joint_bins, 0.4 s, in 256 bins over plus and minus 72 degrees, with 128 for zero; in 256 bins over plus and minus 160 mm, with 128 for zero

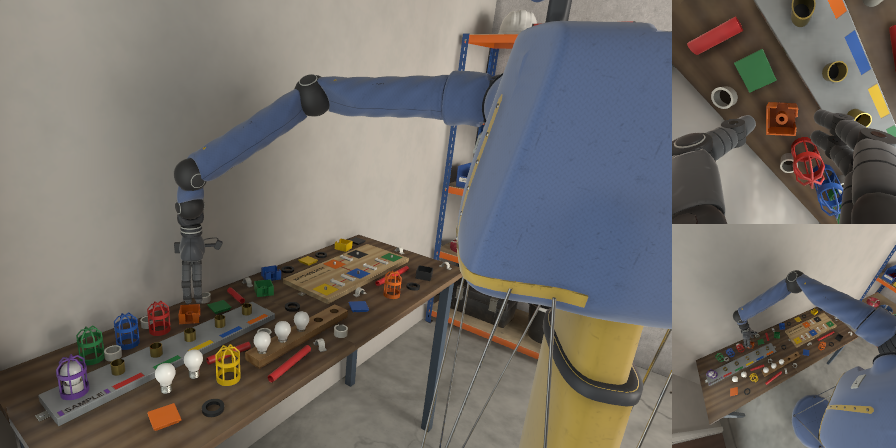R joints 90 17 -124 70 -58 11 31, 906 -130 102, 0 0 -100, -43 91 0, 76, tips 0 -50 176, 15 48 178, -15 48 178. Torso joints 912. Base. Camera 239 964 744, 21 -92 -32, -97 -23 5

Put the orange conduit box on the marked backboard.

128 128 128 128 128 127 128 128 128 128 128 128 128 128 128 128 128 128 128 128 128
